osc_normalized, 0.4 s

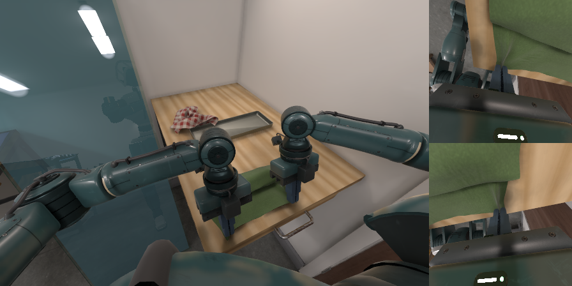R 281 -289 845, -35 -5 -94, 15 -99 0, 2. L 252 -96 845, -34 -4 -94, 14 -99 -1, 2. Base. Head -16 42. Camera 110 -23 1251, 72 -20 -67, -27 -96 0

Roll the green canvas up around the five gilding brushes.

[0.008, 0.001, 0.013, -0.009, 0.018, 0.000, 0.90, 0.007, 0.004, 0.013, -0.010, 0.017, 0.000, 0.91, 0.000, 0.000, 0.000, 0.000, 0.000]
